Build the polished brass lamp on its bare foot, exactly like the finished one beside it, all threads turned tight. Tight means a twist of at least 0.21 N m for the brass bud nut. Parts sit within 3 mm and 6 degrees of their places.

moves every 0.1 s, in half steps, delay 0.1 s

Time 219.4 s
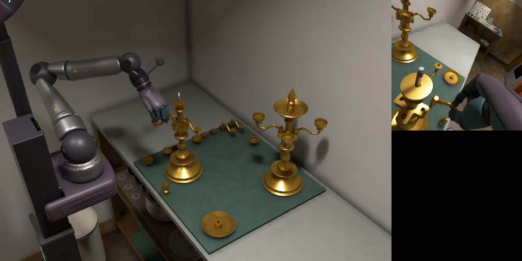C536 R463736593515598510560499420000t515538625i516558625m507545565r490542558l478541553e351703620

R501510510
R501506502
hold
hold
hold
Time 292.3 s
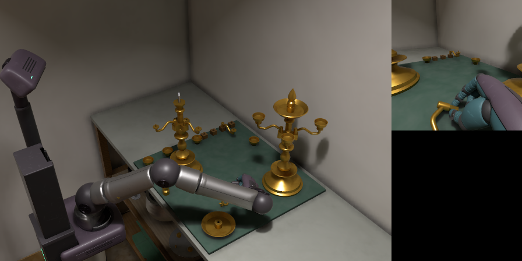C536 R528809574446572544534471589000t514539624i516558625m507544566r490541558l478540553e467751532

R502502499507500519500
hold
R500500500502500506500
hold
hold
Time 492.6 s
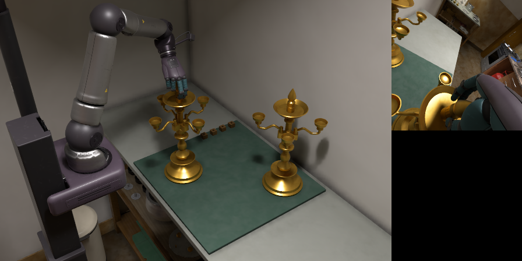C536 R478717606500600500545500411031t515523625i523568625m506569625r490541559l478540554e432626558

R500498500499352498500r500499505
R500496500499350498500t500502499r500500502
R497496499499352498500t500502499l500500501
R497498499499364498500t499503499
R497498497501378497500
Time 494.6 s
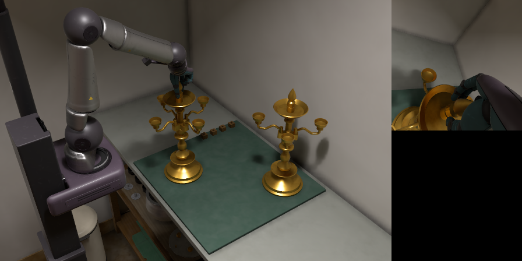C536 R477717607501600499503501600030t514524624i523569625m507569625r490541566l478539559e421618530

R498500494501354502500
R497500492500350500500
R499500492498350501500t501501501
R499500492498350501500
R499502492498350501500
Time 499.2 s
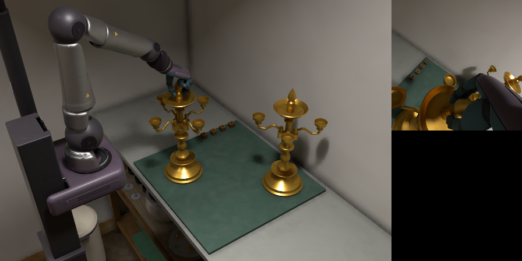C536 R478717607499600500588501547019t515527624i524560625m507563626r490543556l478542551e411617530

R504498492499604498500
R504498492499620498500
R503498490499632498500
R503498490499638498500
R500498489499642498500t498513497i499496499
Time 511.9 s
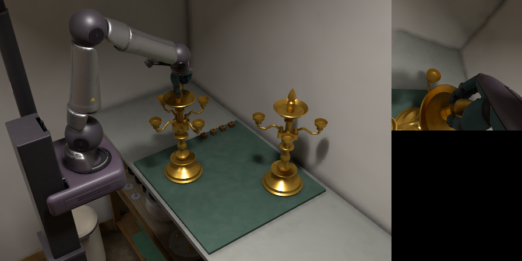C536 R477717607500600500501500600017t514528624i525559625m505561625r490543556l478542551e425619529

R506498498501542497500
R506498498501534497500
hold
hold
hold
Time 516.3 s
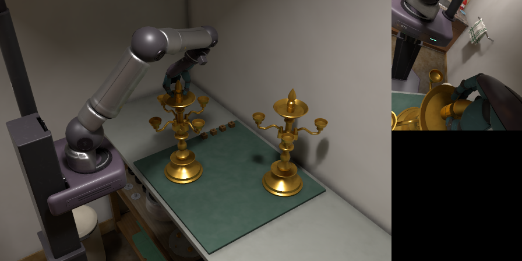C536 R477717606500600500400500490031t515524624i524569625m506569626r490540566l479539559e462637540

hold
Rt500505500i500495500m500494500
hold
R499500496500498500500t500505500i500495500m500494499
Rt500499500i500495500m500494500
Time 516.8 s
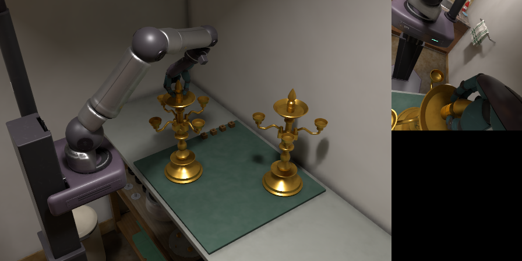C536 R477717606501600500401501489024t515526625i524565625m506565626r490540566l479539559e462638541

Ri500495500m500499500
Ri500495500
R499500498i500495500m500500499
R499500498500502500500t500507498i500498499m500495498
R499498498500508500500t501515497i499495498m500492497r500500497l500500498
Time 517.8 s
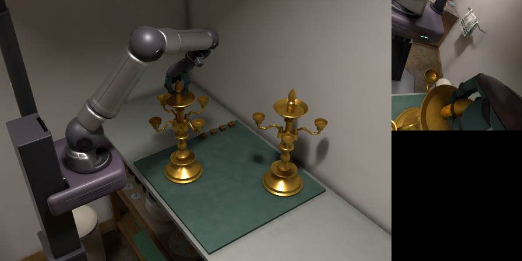C536 R477717606500600499400500510018t512528624i524559625m506563626r490540562l479540556e461636538

Rt508530488i497486494m500483492r500500497l500500498
Rl500500498
R498498501500502500500t510530489r500501497l500501498
Rt510530489l500501498
hold
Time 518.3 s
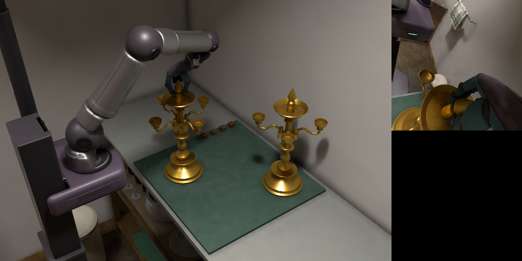C536 R477717606500600500402500519017t511528624i525558625m507562625r490541557l479541552e459634536

R498498501500502500500t511530488r499501499l500501499
R498498501500510500500
R498498501500520500500
R498498501500526500500t512530488i495486494r500502499
R498498501502526499500
R498498501502520499500
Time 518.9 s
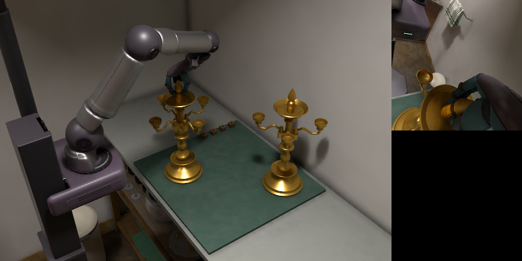C536 R477717606500600499404500526017t511528624i525558625m507563626r490542556l478542551e458634535

Rt515530488
hold
Rt517530488m498482492
hold
Rt518531488
R499498503500504500500
R499498503500512500500t519531487
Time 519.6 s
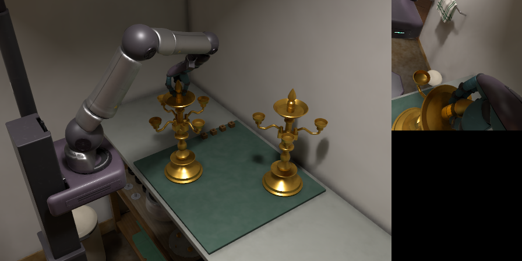C536 R477717606500600500406500533017t509529624i524558625m507563626r490543556l478542551e457633534

R499498503500522500500
R499498503500528500500
R499498503501530497500t520531487i496485493m498482491
hold
R499498496500514500500i497482493m499485493
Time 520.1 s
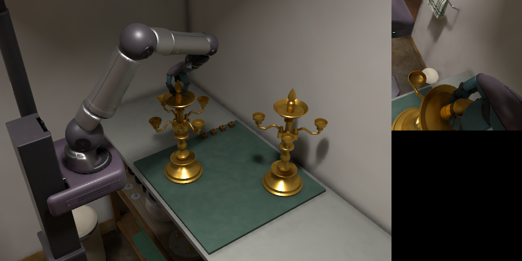C536 R477717607500600500410500544018t512528624i524560625m506561625r490543556l478542551e455632533

Ri496481492m501489495
hold
Ri495479491m500491496
hold
Rt511524492i498484494m500494497
Rt505508498i500494498m501498499
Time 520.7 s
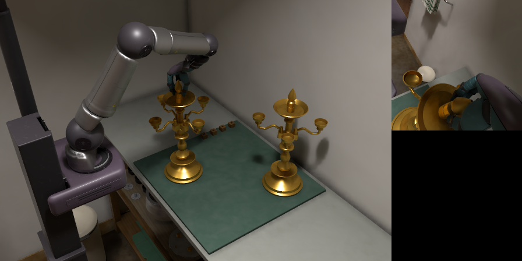C536 R478717607500600500412500548017t514528624i522563626m505557624r490543556l478542551e454631533

Rt501499500i500501500m501501500
Rt501497500i500503500m500503500
Rt502495500i499505500m500505500
Rt502492500i500510500m501513501r500498504l500498504
Rt501494500i501507500m501514501l500499503
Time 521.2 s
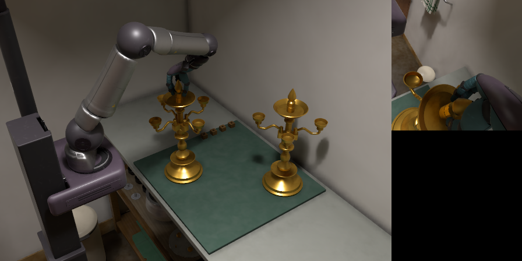C536 R477717607500600500413500549027t515523624i523567626m505563624r490543556l478542551e454631532

Rt500499500m501509501r500498507l501498506
Rm500502500r500500504
Rr500500504l500500503
Rt500501500l500500502
Rt500501500m500499500r500500502l500500502
hold
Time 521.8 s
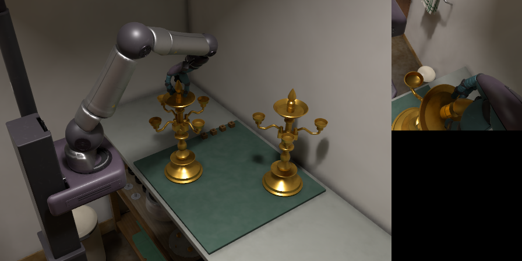C536 R477717606500600500413500549037t515521624i524573626m506573625r490541564l478539559e454631532

Rr500499501
Rr500499501
R499496496
R497484497
R497468497
R497450499
R499436498
R499420496
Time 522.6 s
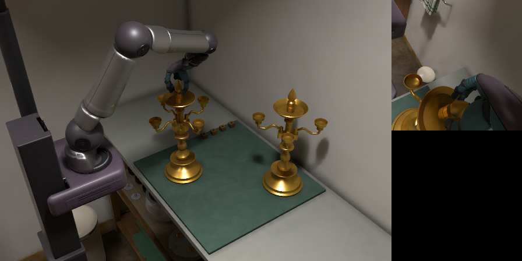C536 R477713606500600500413500549036t515521624i524573626m506572625r490540566l478539559e452630532

R495410493
R484412485
R470422470
R449438446
R430454427
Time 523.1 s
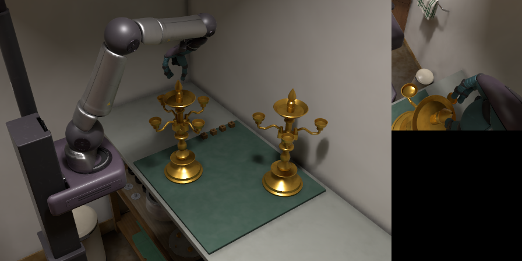C536 R476697605500600500413500549036t515521624i524573626m506572625r490540566l478539559e445626530

R421464416
R419472416
R433478431500500500500
R450484448
R470492468
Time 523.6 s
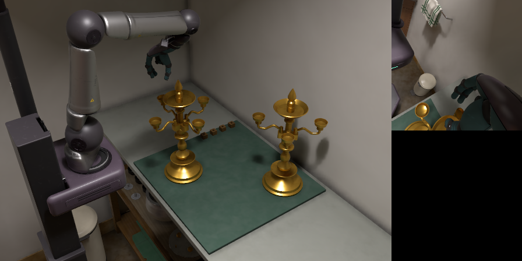C536 R462690590500600500413500549036t515521624i524573626m506572625r490540566l478539559e421618526

R485496482
hold
hold
hold
hold
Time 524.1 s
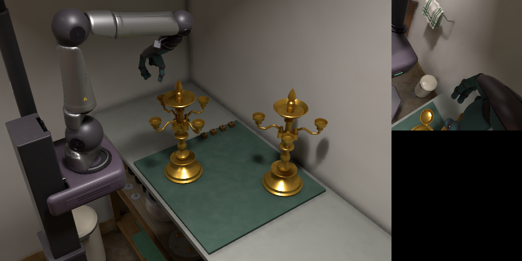C536 R458688587500600500413500549036t515521624i524573626m506572625r490540566l478539559e414617527

hold
hold
hold
hold
hold
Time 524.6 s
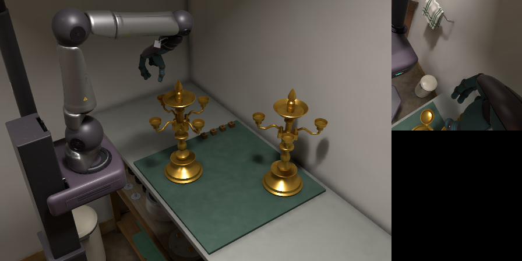C536 R458689587500600500413500549036t515521624i524573626m506572625r490540566l478539559e414617527

hold
hold
hold
hold
hold
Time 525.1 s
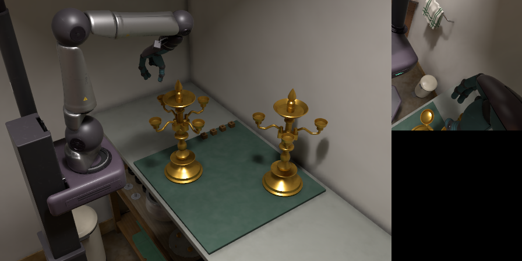C536 R458689587500600500413500549036t515521624i524573626m506572625r490540566l478539559e414617527

done
